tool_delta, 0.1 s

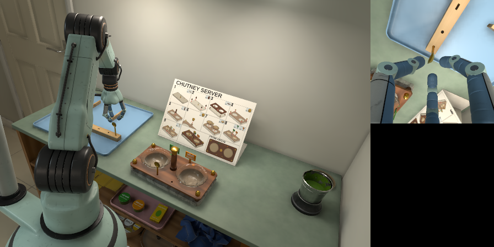R -281 696 1035, 0 100 -1, 45 1 89, 28, tips 0 -22 146, 19 11 146, -19 11 147. Base. Camera 831, 4 56 83, 100 -7 0

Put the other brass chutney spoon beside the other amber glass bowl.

R500500500500501500501t500500500i500500500m500500500
